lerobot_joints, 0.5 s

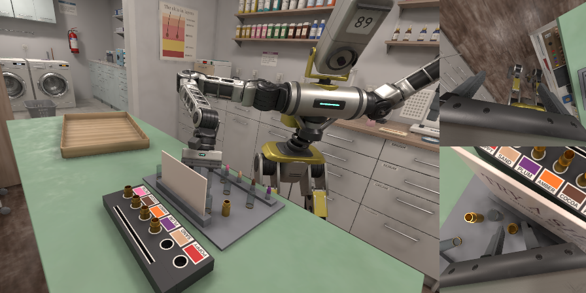R joints 74 105 -87 124 -105 55 28, 352 -449 42, 42 -3 -91, -8 -100 0, 36. L joints -17 136 46 110 138 -92 46, 337 222 305, 0 0 -100, 0 -100 0, 110. Torso joints 325. Base. Camera 884 -457 398, -92 9 -37, 6 99 9
{"right_j1.pos": 74.2, "right_j2.pos": 105.4, "right_j3.pos": -87.4, "right_j4.pos": 123.8, "right_j5.pos": -105.4, "right_j6.pos": 54.6, "right_j7.pos": 28.2, "right_grip.pos": 33, "left_j1.pos": -16.5, "left_j2.pos": 135.9, "left_j3.pos": 45.6, "left_j4.pos": 109.5, "left_j5.pos": 137.9, "left_j6.pos": -91.7, "left_j7.pos": 45.9, "left_grip.pos": 100, "t1.pos": 325.4, "forward.pos": 0.0, "left.pos": 0.0, "turn_left.pos": 0.0}

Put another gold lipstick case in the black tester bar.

{"right_j1.pos": 74.1, "right_j2.pos": 105.4, "right_j3.pos": -87.3, "right_j4.pos": 123.7, "right_j5.pos": -105.4, "right_j6.pos": 54.6, "right_j7.pos": 28.1, "right_grip.pos": 0, "left_j1.pos": -16.5, "left_j2.pos": 135.9, "left_j3.pos": 45.6, "left_j4.pos": 109.5, "left_j5.pos": 137.9, "left_j6.pos": -91.7, "left_j7.pos": 45.9, "left_grip.pos": 100, "t1.pos": 325.4, "forward.pos": 0.0, "left.pos": 0.1, "turn_left.pos": 0.0}
